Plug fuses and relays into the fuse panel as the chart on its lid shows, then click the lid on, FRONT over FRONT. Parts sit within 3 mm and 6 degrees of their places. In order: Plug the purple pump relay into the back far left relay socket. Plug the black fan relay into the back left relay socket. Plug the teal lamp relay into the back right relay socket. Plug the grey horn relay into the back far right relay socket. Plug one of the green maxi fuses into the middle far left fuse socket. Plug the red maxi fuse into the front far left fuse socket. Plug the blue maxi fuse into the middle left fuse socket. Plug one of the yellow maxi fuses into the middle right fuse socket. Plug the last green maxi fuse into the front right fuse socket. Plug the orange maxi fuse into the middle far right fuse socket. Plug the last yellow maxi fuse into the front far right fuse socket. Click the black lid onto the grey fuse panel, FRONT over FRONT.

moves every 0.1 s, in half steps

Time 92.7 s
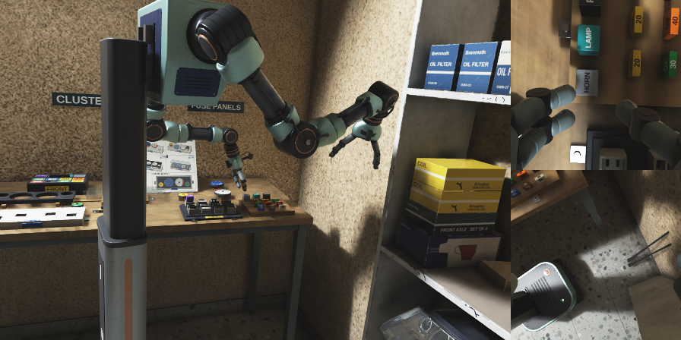C514 R585561561488590542599515497126t500425646i512574647m488574647e527538500 L495618652532594512531502405033t500525645i512475646m488475646e407553606

L595498539t500501500
L592500540
L584506537
L559520524
L531528512501500498500
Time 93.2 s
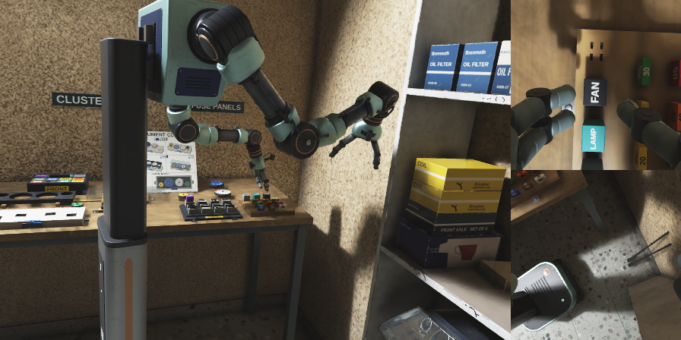C514 R585561561488590542599515497126t500425646i512574647m488574647e527538500 L518621662532594511531501405034t500526645i512475646m488475646e434553610

L509520504
hold
hold
L497498498500500500500
L498500499
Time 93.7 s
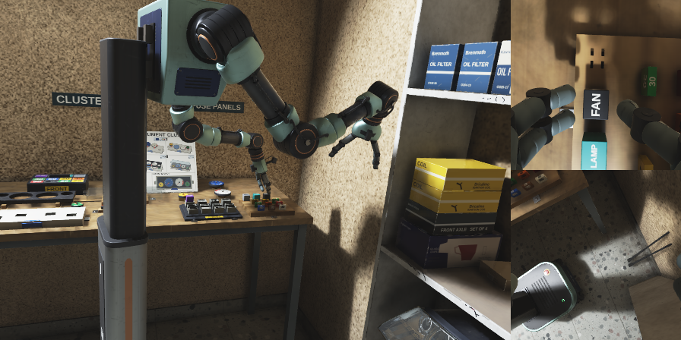C514 R585561561488590542599515497126t500425646i512574647m488574647e527539500 L519624662532594511531501405034t500526645i512475646m488475646e437552610

L498510499
L497520498
L497524498498500499500
L498520499
L498512499
